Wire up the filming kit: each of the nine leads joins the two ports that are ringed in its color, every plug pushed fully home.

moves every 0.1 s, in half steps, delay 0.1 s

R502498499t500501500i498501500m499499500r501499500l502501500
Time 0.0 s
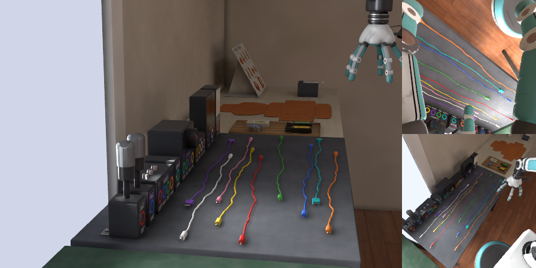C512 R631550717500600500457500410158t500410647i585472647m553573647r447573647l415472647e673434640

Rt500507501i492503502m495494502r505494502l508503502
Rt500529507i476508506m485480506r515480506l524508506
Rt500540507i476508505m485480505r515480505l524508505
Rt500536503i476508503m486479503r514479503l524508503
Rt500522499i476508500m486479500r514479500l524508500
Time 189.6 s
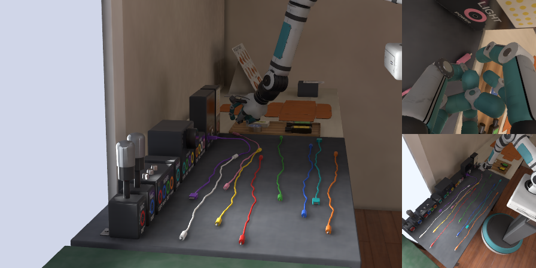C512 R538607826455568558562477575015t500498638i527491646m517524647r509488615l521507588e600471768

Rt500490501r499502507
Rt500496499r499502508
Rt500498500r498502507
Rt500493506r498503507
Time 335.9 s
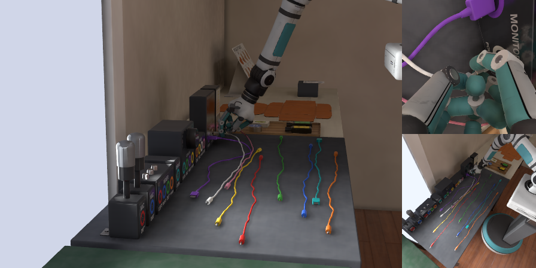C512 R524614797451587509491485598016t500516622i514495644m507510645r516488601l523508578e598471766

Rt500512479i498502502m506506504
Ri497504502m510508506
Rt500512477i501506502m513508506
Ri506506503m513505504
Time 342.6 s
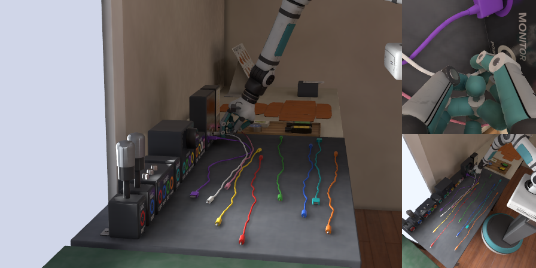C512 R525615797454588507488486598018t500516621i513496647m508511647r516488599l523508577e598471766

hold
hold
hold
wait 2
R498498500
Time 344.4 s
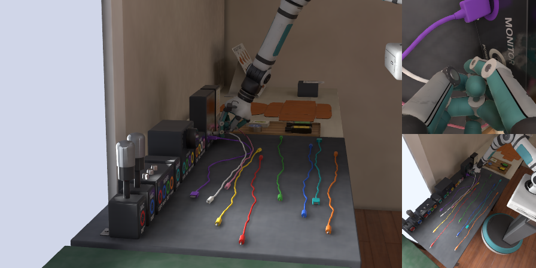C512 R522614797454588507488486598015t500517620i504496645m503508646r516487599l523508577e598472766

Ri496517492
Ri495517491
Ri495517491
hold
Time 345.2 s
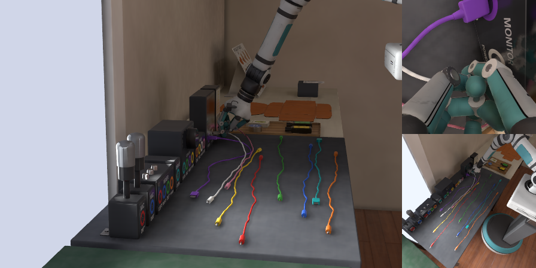C512 R522614798454588507488486598016t500517620i499498639m503509645r517487599l523508577e598472766

R496494501i504501504
R492494501i504504505
R490494500i506506505
R488494500i504506502
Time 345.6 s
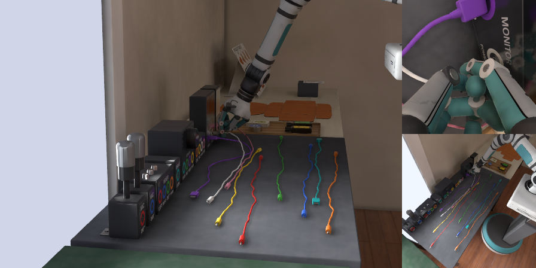C512 R521614798454588507488486598014t500517620i500494642m502507644r517487598l523508576e598472766

Ri507511500
Ri509514500
Ri511513501
Ri512513503
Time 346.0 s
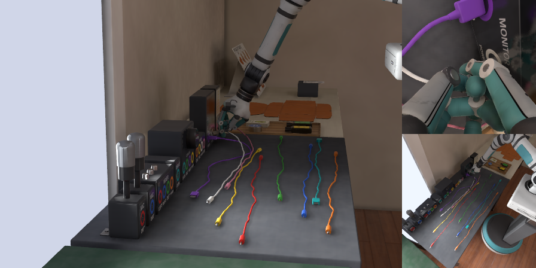C512 R521613798454588507488486598014t500517620i499494641m502506644r517487598l523508576e597472766

Ri513512504
R488500500
R486500501
R482500503
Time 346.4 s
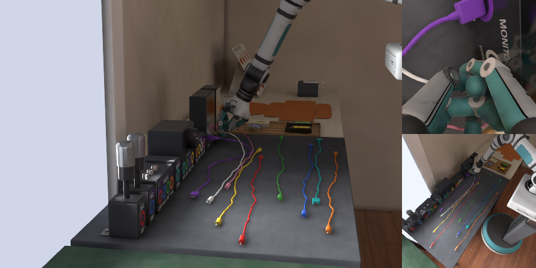C512 R521614798454589507488486598014t500517619i499494640m502506643r517487598l523508576e597473766

R482498503
R482498503
hold
hold
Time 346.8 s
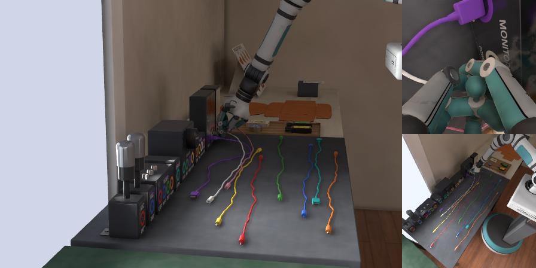C512 R520614798454588507488486598014t500517620i499494640m501506643r517487598l523508576e597473766

R482500503
R482502501
R478502502
Rt500513477i506509504
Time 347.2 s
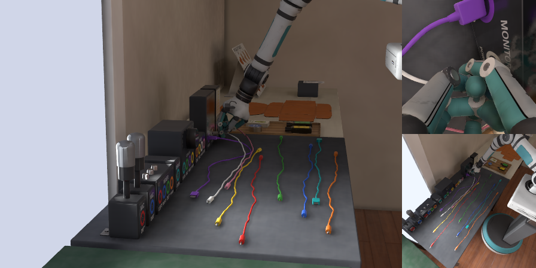C512 R520615798454588507488486598014t500518619i499494640m501506643r517487598l523508576e597474766

R482498503i507514504
Rt500513477
Ri511513505
Ri513513505
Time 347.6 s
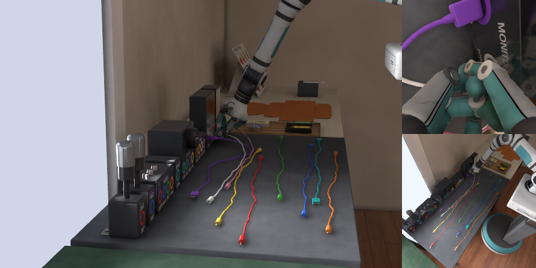C512 R519615798454589507488486598015t500518620i498494642m501507644r517487598l523508576e596475766

R490494500i516512505
R494494499
R502494498
R506494497i504506500
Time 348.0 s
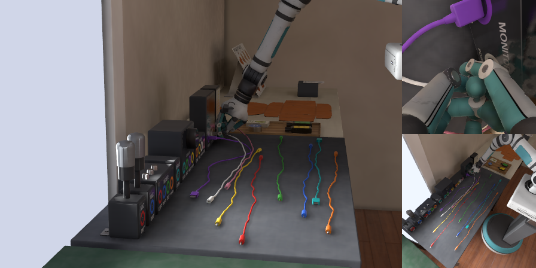C512 R520615798454589507488486598016t500519620i501494643m502507644r517487598l523508576e597474766

R510492498i504510499
R508494499i504515498
hold
Ri501516497
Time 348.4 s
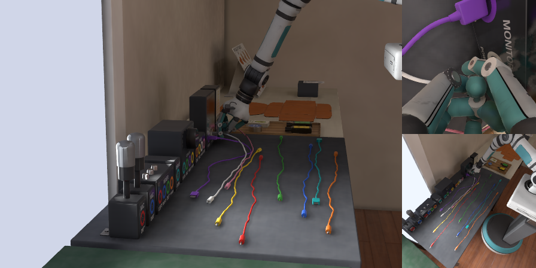C512 R521615798454588507488486598017t500519619i503495643m505508645r517487598l523508576e597473766

Ri499516497
Ri511506501m504504499
R502494500i511502501m506508500
Ri511501501m507508500
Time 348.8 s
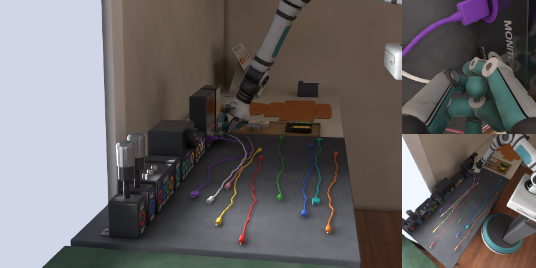C512 R521615798454588507488486598019t500519620i504496642m506510645r517487598l523508576e597473766

Ri511500500m507507499
Ri511499500m508507499
Ri510498499m508507498
Ri511498500m508508499
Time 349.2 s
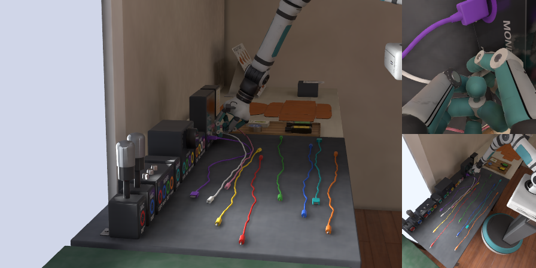C512 R521615798454588507488486598027t500519619i513493641m515519644r517487598l523508576e597473766

Ri515496503m501503501
Ri517494506m498501504
Ri506496504m493495501
Ri498499502m492493501
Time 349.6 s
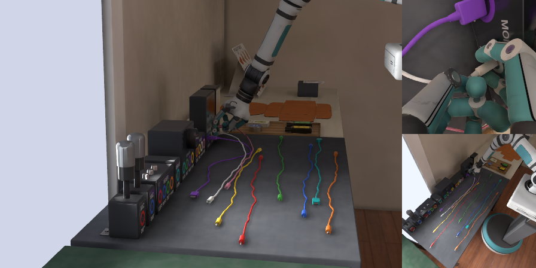C512 R521614798454588507488486598029t500519619i530487645m515522646r517487598l523508576e597473766

Ri491502500m498497500
Ri494503500m502501501
Ri498503500m504503500
Ri501503501m503503501
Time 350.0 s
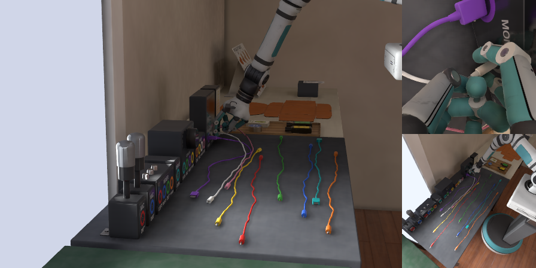C512 R521615798454588507488486598027t500519619i524490646m513520646r517487598l523508576e597473766

hold
R504500497
Rm501500500
R504498499
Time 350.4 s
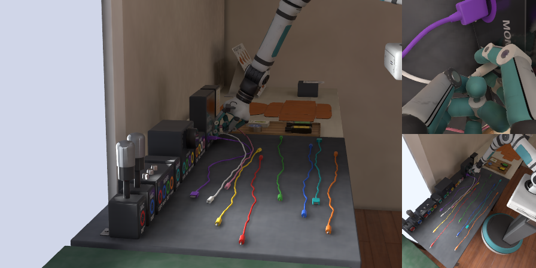C512 R521615797454588507488486598029t500519619i525491647m515521647r517487598l523508576e597473766

hold
hold
R512486498
R522474496501500504500
R524474497501500508500
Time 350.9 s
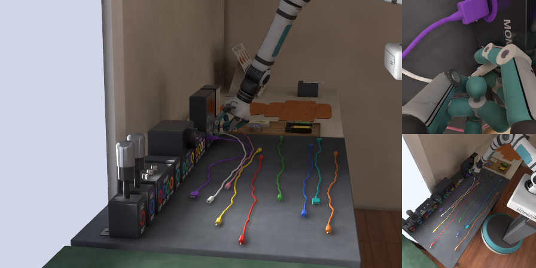C512 R522613797453588507488486598029t500519619i525491647m515521646r517487598l523508576e599470766

R521482502502500510500
R515488505502502512500
R515488505503502516500
R520488508504502522500
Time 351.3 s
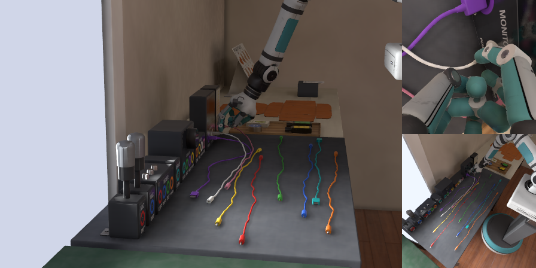C512 R525610798448585508490484598029t500519619i525491647m515521646r517487598l523508576e600467767

R522486510504500524500
R518488509504500520500
R512490508503502514500
R507496503501502508500
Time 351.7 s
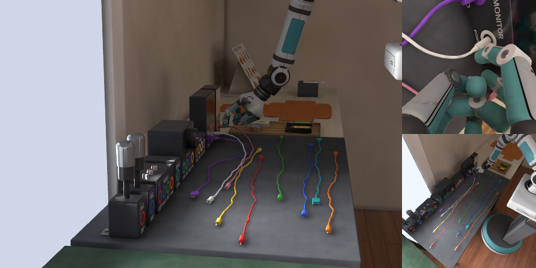C512 R529607800435576511493480598029t500520619i525491647m515521646r517487598l523508576e603466770

hold
hold
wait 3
R500496500
hold
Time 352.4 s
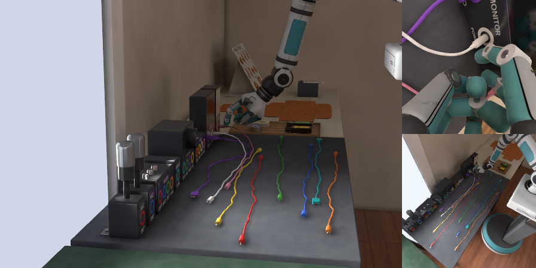C512 R529607800433573512495479598029t500520619i525491647m515521646r517487597l523508575e603466770

hold
Rt500508487r495496504
Rt500488515r492500513
Rt500478518r491501515
Rt500481512r491502515
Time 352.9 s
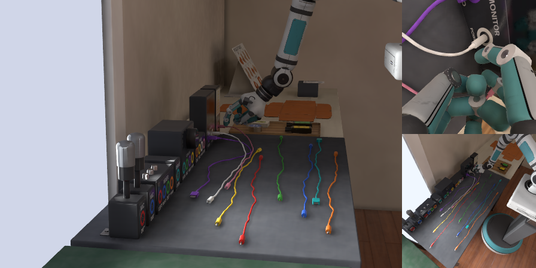C512 R529606800433573512495479598024t500513628i525491647m515521646r516486604l523507580e603466770

Rt500480509r495502511
Rt500479508r498502508
Rt500483507r499502508
Rr499502507
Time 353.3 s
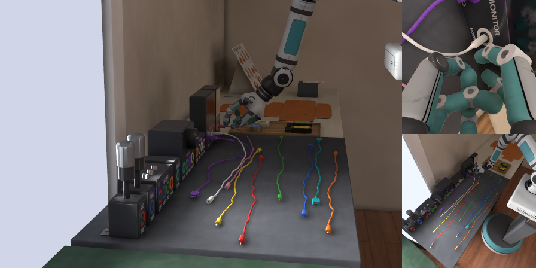C512 R529606800433573512495479598018t500489640i525491647m515521646r508489619l520507591e603466770

Rt500496502r498503507
Rr498503507
Rt500498501
Rt500498502
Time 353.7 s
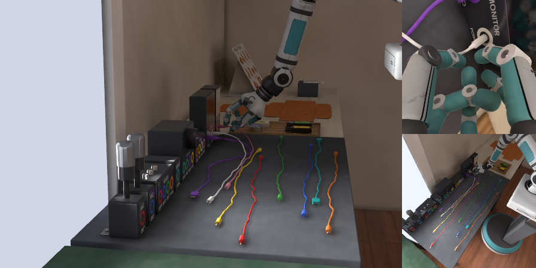C512 R529606800433573512495479598021t500479644i525491647m515521646r505493630l520507593e603466770

Rt500497502
R505498495500504500500
R508498488500512500500
R510496478500520500500
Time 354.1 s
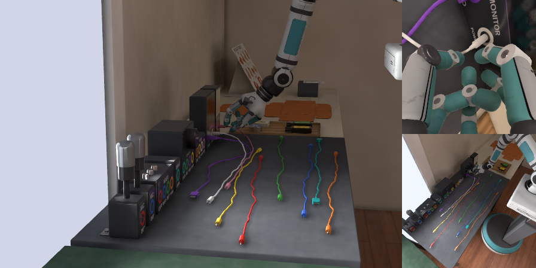C512 R530606800433573514497479598023t500476646i525491647m515521646r505493631l520507593e603466770

R515496471500526500500
R518496466500532500500
R518496464500536500500
R518494464502538502500
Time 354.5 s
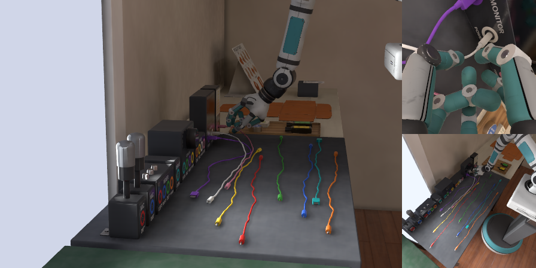C512 R533606794438573527518479596023t500476646i525492647m515521646r505493631l520507593e600463763

R518496466502538500500
R518496466500536500500
R516496466500536500500
R516496466500538500500
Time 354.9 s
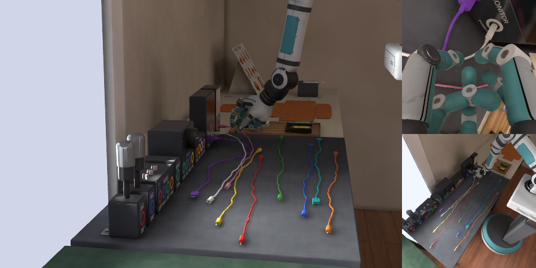C512 R537605786449573545546479586023t500476646i525492647m515521646r505493631l520507593e595461749

R514498467500538500500
R514498469500538500500
R514498469502538500500
R514500469502536500500
